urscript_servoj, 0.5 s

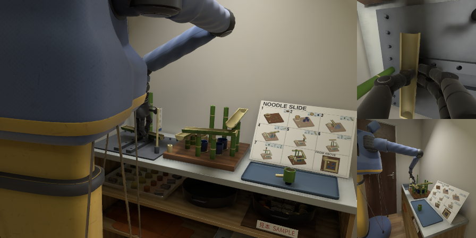R joints 87 15 -119 98 -57 -22 3, 754 29 863, 27 2 -96, -94 21 -26, 0, tips 0 -11 177, 15 11 178, -15 11 178. Torso joints 865. Base. Camera -751 -500 1341, 94 22 -24, 23 -97 3
servoj([1.5219, 0.2607, -2.0796, 1.7039, -0.9926, -0.3833, 0.0515])
rq_move(255)
set_thumb([0.000, -0.011, 0.177])
set_index([0.015, 0.011, 0.178])
set_middle([-0.015, 0.011, 0.178])
set_torso([0.865])
set_base([0.000, 0.000, 0.0000])

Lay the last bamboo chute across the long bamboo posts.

servoj([1.5405, 0.2670, -2.0669, 1.7244, -1.0131, -0.3743, 0.0661])
set_thumb([0.000, 0.004, 0.169])
set_index([0.015, 0.001, 0.173])
set_middle([-0.015, -0.001, 0.173])
